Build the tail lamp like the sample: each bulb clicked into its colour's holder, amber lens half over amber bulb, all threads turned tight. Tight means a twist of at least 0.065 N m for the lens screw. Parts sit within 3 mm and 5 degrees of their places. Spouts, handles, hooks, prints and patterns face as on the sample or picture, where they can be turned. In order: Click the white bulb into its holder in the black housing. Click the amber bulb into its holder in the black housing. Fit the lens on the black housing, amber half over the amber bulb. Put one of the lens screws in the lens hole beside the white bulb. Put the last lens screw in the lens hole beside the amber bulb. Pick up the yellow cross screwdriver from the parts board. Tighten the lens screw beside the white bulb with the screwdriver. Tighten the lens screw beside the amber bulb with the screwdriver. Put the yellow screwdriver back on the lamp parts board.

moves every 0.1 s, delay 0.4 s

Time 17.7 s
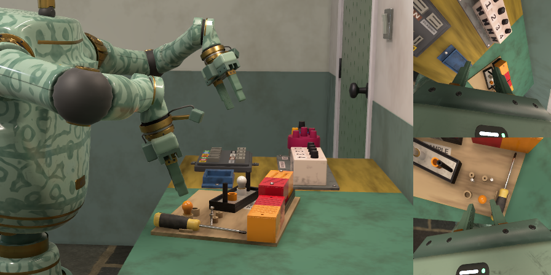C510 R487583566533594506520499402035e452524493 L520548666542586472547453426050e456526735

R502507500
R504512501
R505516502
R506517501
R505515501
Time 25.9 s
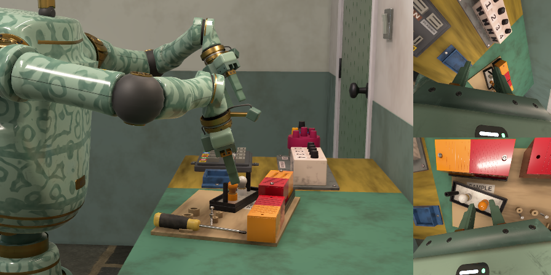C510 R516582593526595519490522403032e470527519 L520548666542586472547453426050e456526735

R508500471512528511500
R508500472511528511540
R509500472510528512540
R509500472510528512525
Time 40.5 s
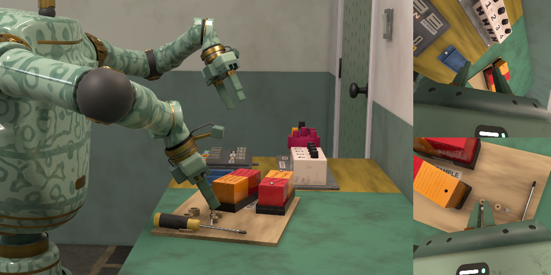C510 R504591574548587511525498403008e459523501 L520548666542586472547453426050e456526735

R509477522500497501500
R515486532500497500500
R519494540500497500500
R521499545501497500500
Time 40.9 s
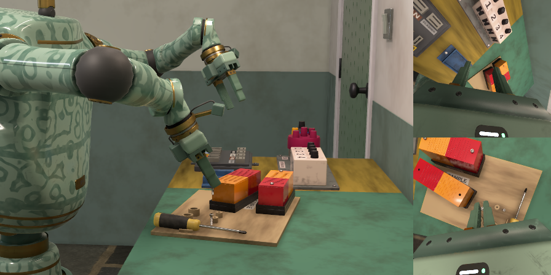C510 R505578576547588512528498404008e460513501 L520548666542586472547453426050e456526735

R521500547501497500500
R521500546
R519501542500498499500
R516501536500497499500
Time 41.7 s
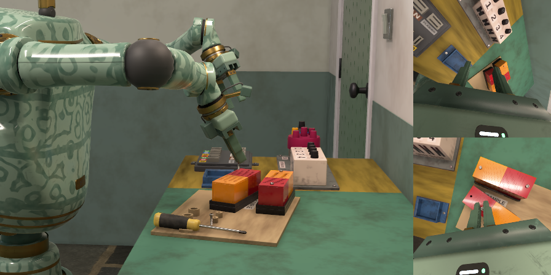C510 R523575613545588516536498407008e475514535 L520548666542586472547453426050e456526735

hold
hold
hold
hold
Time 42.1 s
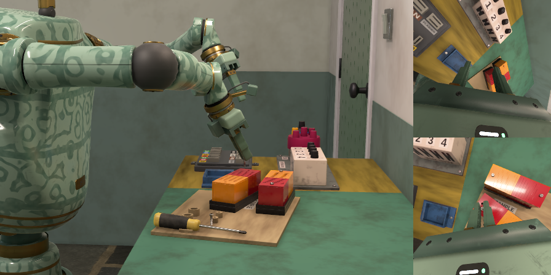C510 R524575616545587517537499407008e476515539 L520548666542586472547453426050e456526735

R501500501
R503501502
R504503504
R505504504
R504504503499500500500
R502504502
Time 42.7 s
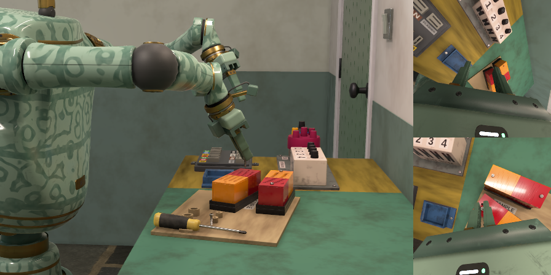C510 R525576616545587517537499407008e476515539 L520548666542586472547453426050e456526735

R501504501
R500503500
hold
hold
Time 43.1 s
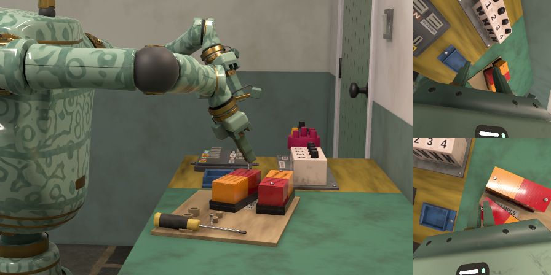C510 R527578618545588516537498407008e476517542 L520548666542586472547453426050e456526735

hold
R499502500
R499505500
R499508500
R501507500
R500503500
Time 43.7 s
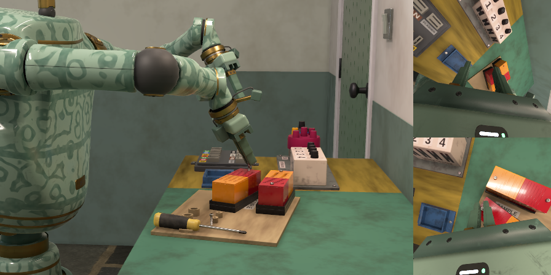C510 R527579618545588516537498407008e476518542 L520548666542586472547453426050e456526735

hold
hold
hold
R500499500500500500510
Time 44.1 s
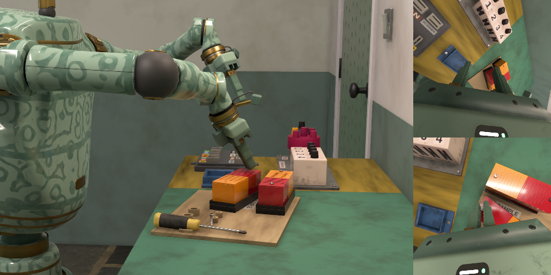C510 R527582618545588516537498407008e476519542 L520548666541586472547453426050e456526735

hold
hold
hold
hold
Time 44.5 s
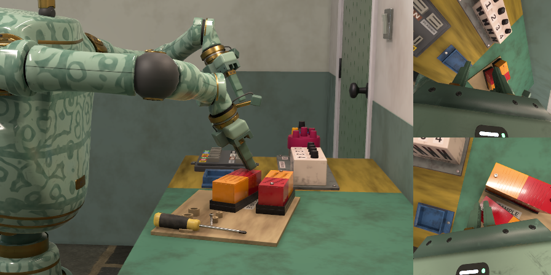C510 R527582618545588516537498407017e476519542 L520548666542586472547453426050e456526735

hold
R498497498500501500500
R496495494
R493494485500502500500
R489494475500503500500
R484496465500504500500
R481498458500505500500
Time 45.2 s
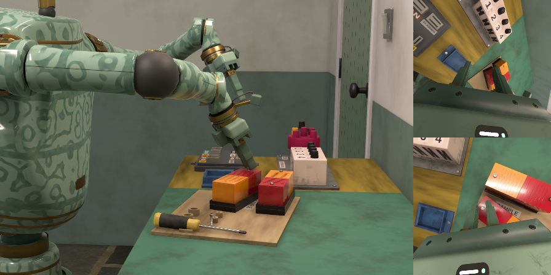C510 R526581617546588516536498407018e476519541 L520548666542586472547453426050e456526735

R480500455500505501500
R480501454499505501500
R479501453499505500500
R479501453500505500503
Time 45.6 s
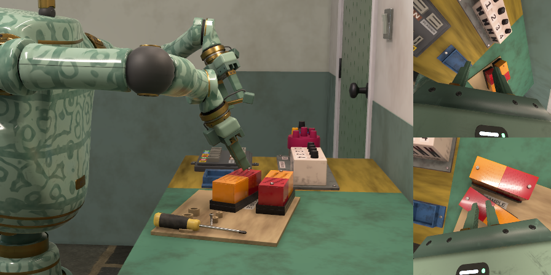C510 R520579602547587513530498405018e473516527 L520548666541586472547453426050e456526735

R479501453500505501500
R480502455499505501500
R482506458499505500500
R484510464499505500500e477501473
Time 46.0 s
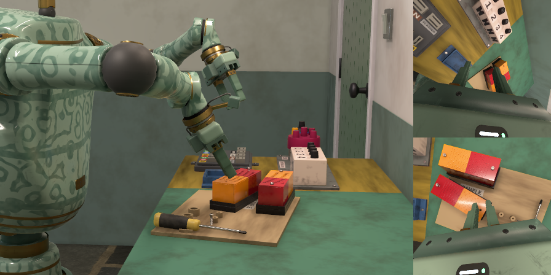C510 R510579580547588510522499403021e465514509 L520548666542586471547453426050e456526735

R488514474500504500500
R493517484500504500500
R497516493
R499512498499502500500
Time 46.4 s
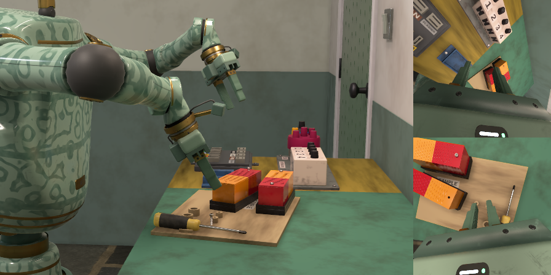C510 R503582563548587506515498401021e454515494 L520548666542586472547453426050e456526735

R500506500
R499502500
R499500500
hold
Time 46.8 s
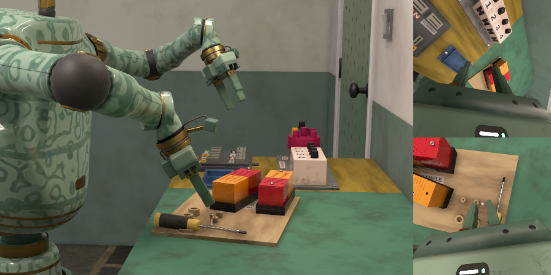C510 R502588560548588504512498401021e452519492 L520548666542586472547453426050e456526735

hold
R501502501
R503505501501500500500
R504509501
R505510501
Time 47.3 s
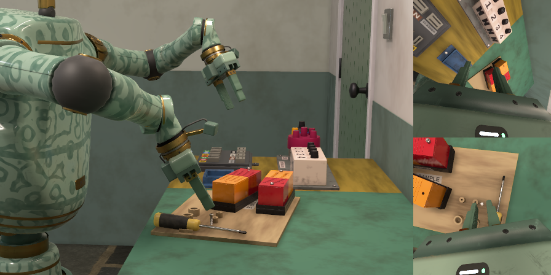C510 R501589560548588504511498401021e452519492 L520548666542586472547453426050e456526735

R504508501
R503505500
R501502500
hold
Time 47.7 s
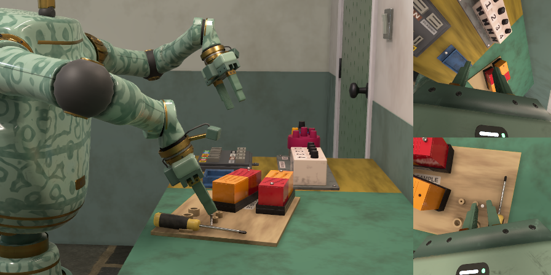C510 R503592560548588504512499401021e453521493 L520548666542586472547453426050e456526735

hold
R499500500500500500487
hold
hold
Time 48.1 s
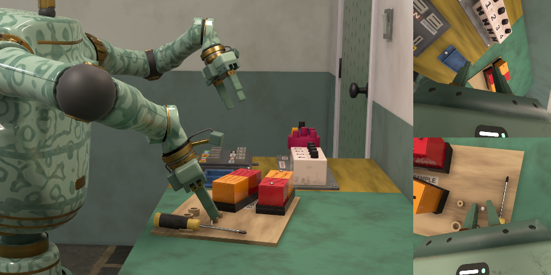C510 R504594560548588504512499401021e453522494 L520548666542586472547453426050e456526735

R500499500500500500497
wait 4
R499495500500499500500
R499489501500498500500
R501482506500497500500
R502477513500496501500
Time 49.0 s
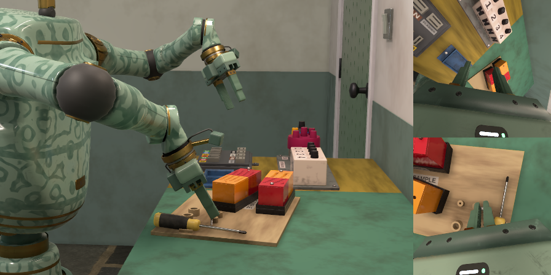C510 R504594560548588505512499401007e453522494 L520548666542586472547453426050e456526735

R504475523500496501500
R506475532500495500500
R508476539500495500500
R507480541500495500500
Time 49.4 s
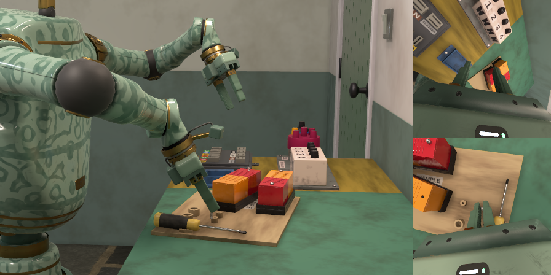C510 R504588562548588506515499401007e454518494 L520548666542586472547453426050e456526735

R506486536500495500500
R505492528500495500500
R503497517
R502500509501498499500
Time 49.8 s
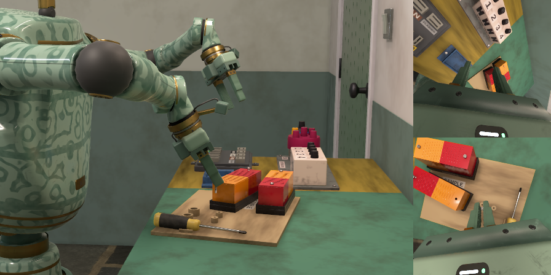C510 R507578577547588509522499402007e463511506 L520548666542586472547453426050e456526735

hold
hold
R499500500
hold
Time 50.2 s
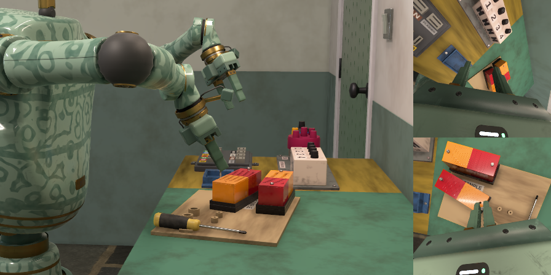C510 R510575588546588512528499404007e467511512 L520548666542586472547453426050e456526735

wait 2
R501501501
R503502502
R505503503
R506503503500501500500
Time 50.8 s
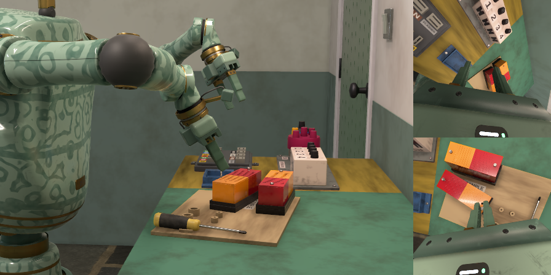C510 R510575588546588513528499404007e467511512 L520548666542586472547453426050e456526735

R504504502
R502505501
R500504501
hold
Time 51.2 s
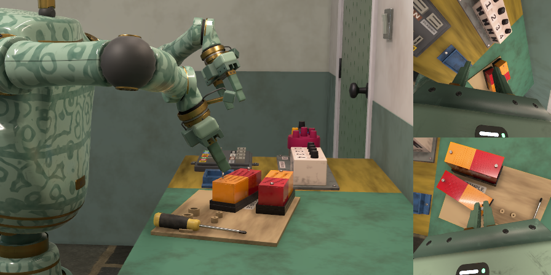C510 R511577589546588513528499404007e468512514 L520548666542586472547453426050e456526735

hold
R500500500
hold
hold
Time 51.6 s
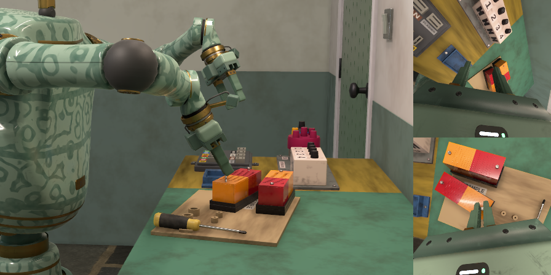C510 R512579589546588512528499404007e468513514 L520548666542586472547453426050e456526735

R499502500
R499505500
R499507500
R500507500
hold
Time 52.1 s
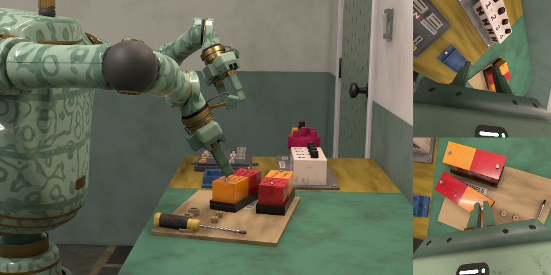C510 R512579589547588512528499404008e468514514 L520548666542586472547453426050e456526735

hold
hold
R500500500499500500510
hold
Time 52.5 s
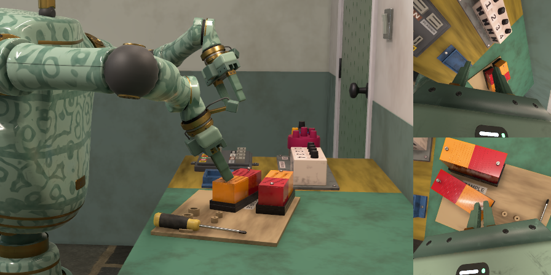C510 R512582589546588512528499404007e469516515 L520548666541586472547453426050e456526735

hold
hold
hold
hold
R499495499500502500500
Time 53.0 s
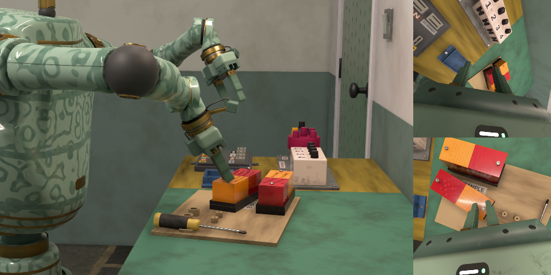C510 R512582589546588512528498404017e469515515 L520548666542586472547453426050e456526735

R498492496500505501500
R494492488500509501500
R490494477500512500500
R486502466500515500500
R482509457500517500505
R480513453500517500500
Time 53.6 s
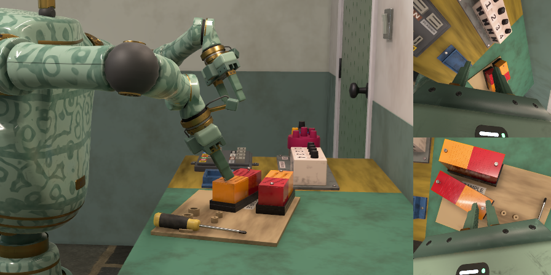C510 R512580588546588509522498403017e468513514 L520548666542586472547453426050e456526735

R480514453500517499500
R481514456500516498500
R483513460499514499500
R488509471499510499500
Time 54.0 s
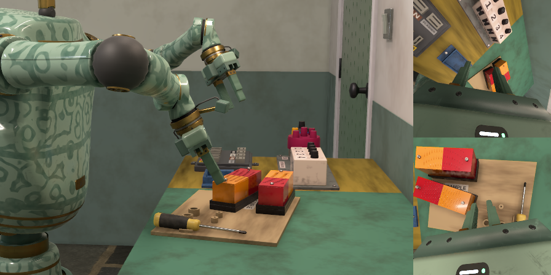C510 R505581572548588499499499400022e462512503 L520548666541586472547453426050e456526735

R492505483500506499500
R496502493
hold
R500500500
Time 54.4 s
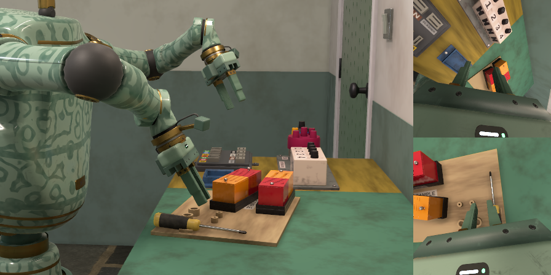C510 R498587554548587488477499403022e454515493 L520548666542586472547453426050e456526735

hold
hold
R501502499
R502504499499501500500
R504508499
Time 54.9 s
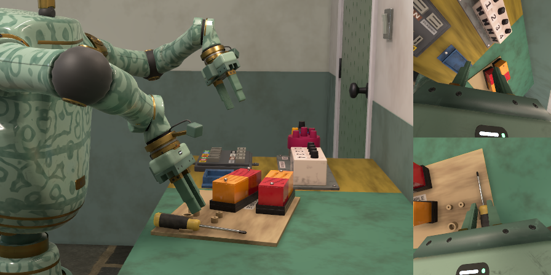C510 R496588551548586486474500403022e452516492 L520548666542586472547453426050e456526735

R507511499
R508513498
R508513498500501500500
R506511498
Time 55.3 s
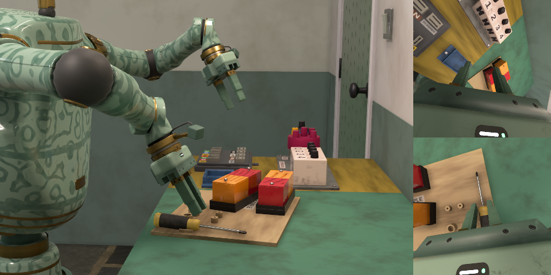C510 R497590550548586485473499404022e453517493 L520548666542586472547453426050e456526735

R504508499
R503505499
R502503499
R500501500
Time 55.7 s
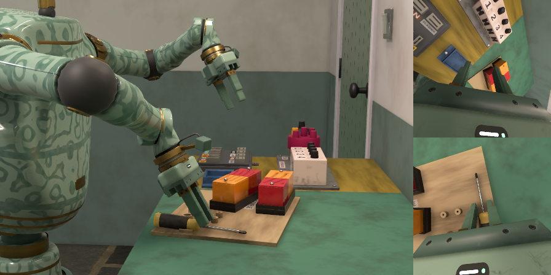C510 R501596550548587485472498404022e454520494 L520548666542586472547453426050e456526735

hold
R500499500499500500478
R500499500
hold
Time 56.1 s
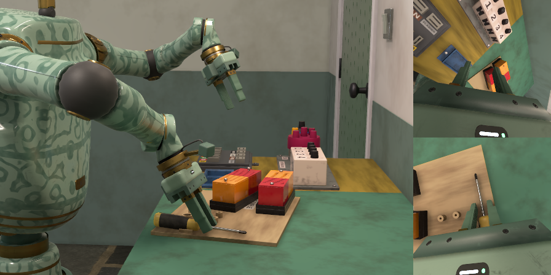C510 R502598549548586485472499404022e454521494 L520548666542586472547453426050e456526735

hold
hold
hold
R499495500
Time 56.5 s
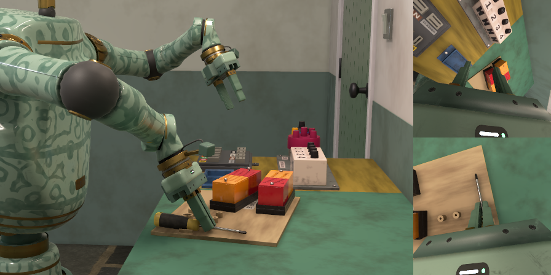C510 R502597549548586484472498404005e455521495 L520548666542586472547453426050e456526735

R499490500501500500500
R499481501502501501500
R500474502503502501500
R500472504507506501500 L498498496499499502500
R499473507511511502500 L497496489498497504500
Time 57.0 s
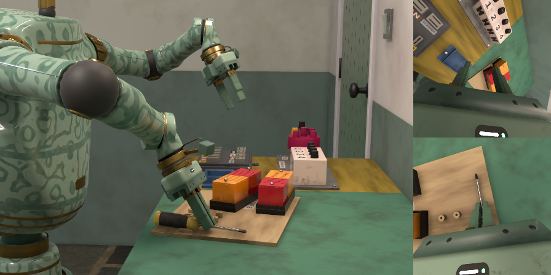C510 R502595549548587485472499404005e454520494 L520548666542586472547453426050e456526735

R499475509516515504500 L495493478496495506500
R499477511519518505500 L492490469494493508500
R499478512520519506500 L491487461493491511500
R499478513520520507500 L490485456493489513500
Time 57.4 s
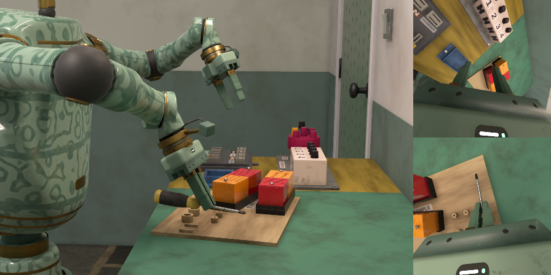C510 R502584551545589489463508408005e452513492 L520547664539587471550453427050e458526734

R499479513519520508500 L489485455493489514500
R499479513518520509500e498489500 L488485455493489514500
R499480516518520510500e500489502 L489484454494488514500
R500481518518521511500 L489484454494488514500
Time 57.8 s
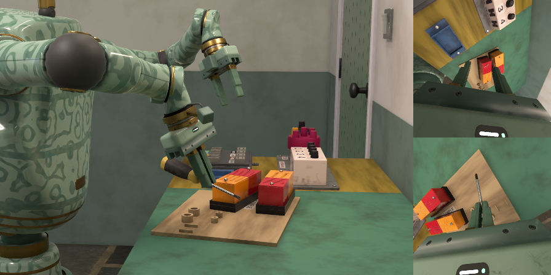C510 R501573557534594506433529432005e450509490 L516541644527590466569457442050e472525724

R500483519517520512500 L489484454494489515500
R499483521516520513500 L489484454494489515500
R499483522515520514500 L489484454495489514500
R500484521515520515500 L489484455496489514500
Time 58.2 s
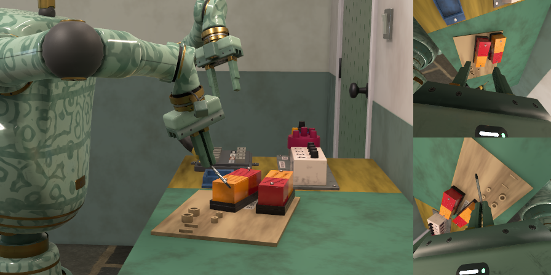C510 R501566563525595520413531461005e450505491 L511535626515591462584468457050e484518709

R500485519514518514500 L489485459496490514500
R499486516511515512500 L491488466497491511500
R499489513508511510500 L494491476497494508500
R499494508505507506500 L496494486498497505500
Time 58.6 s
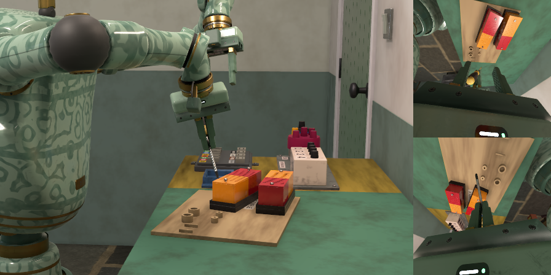C510 R501559573514592536401516497005e452503494 L506528606501590457596487473050e492510693

R500497504 L498497494
L499499498
R499499500500500500500
hold
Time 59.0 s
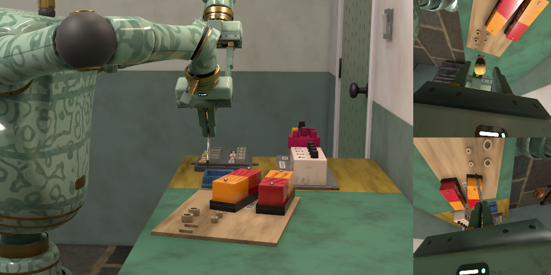C510 R501554578508589546401500516005e454502495 L504524594492588454599500483050e494506684

hold
L500501497
L500504493499500500500
L499509489
L498514486499501500500
